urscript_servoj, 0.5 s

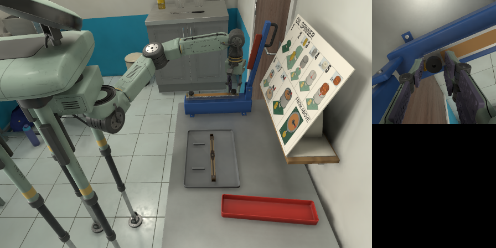R joints -62 107 89 70 -106 -97 -70, 777 263 121, 0 0 -100, -88 48 0, 33. Torso joints 609. Base. Camera 554 -779 778, -2 77 -63, 100 -4 -8
servoj([-1.0772, 1.8699, 1.5500, 1.2157, -1.8460, -1.6942, -1.2259])
rq_move(185)
set_torso([0.609])
set_base([0.000, 0.000, 0.0000])

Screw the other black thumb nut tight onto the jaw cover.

servoj([-1.0795, 1.8598, 1.5324, 1.2194, -1.8298, -1.7028, -0.9154])
rq_move(222)
set_base([0.000, 0.000, -0.0003])
